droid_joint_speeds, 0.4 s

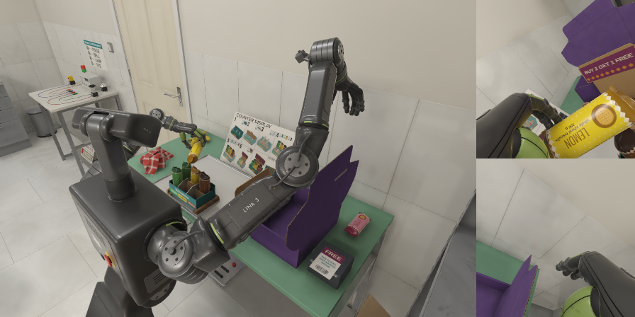R joints 121 23 -67 43 -116 102 -155, 601 -257 1381, 0 0 -100, 98 -19 0, 96, tips 15 -12 123, 21 106 124, 4 106 125, -13 107 122, -28 104 102. L joints 35 56 -3 89 103 -79 -42, 507 340 1085, 22 -36 -91, -55 72 -42, 49, tips 15 -14 124, 24 -78 125, 6 -78 125, -10 -43 56, -22 -42 51. Torso joints 452. Base. Camera -162 -596 1732, 60 60 -54, 70 -72 -2

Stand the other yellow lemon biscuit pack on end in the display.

[0.00, 0.00, 0.00, -0.01, 0.00, 0.00, 0.00, 0.00, 0.000, 0.000, 0.000, 0.000, 0.000, 0.000, 0.000, 0.000, 0.000, 0.000, 0.000, 0.000, 0.000, 0.000, 0.000, -0.94, -0.23, 0.97, 0.60, 0.26, 0.30, -0.92, 0.64, 0.000, 0.000, 0.000, 0.000, 0.000, 0.000, 0.000, 0.000, 0.000, 0.000, 0.000, 0.000, 0.000, 0.000, 0.000, 0.000, 0.000, 0.000, 0.000]
